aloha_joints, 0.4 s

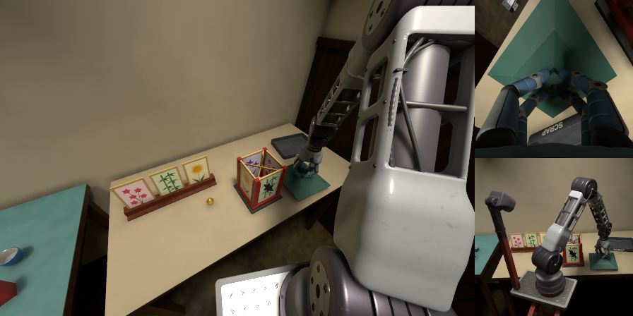R joints 25 40 114 1 26 -90, 733 -215 834, 0 0 -100, 43 90 0, 12, tips 20 -13 146, 18 15 146, -18 15 146, -18 -16 146. Torso joints 426. Base. Head -9 43. Camera 286 176 1402, 72 -12 -69, -16 -99 0
[0.441, 0.699, 1.985, 0.010, 0.455, -1.573, 0.10, 0.020, -0.013, 0.146, 0.018, 0.015, 0.146, -0.018, 0.015, 0.146, -0.018, -0.016, 0.146, 0.426, 0.000, 0.000, 0.000, -0.164, 0.755]

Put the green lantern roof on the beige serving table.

[0.440, 0.740, 1.983, 0.010, 0.413, -1.571, 0.11, 0.020, -0.014, 0.146, 0.018, 0.016, 0.146, -0.018, 0.016, 0.146, -0.018, -0.017, 0.146, 0.427, 0.000, 0.000, 0.000, -0.165, 0.755]
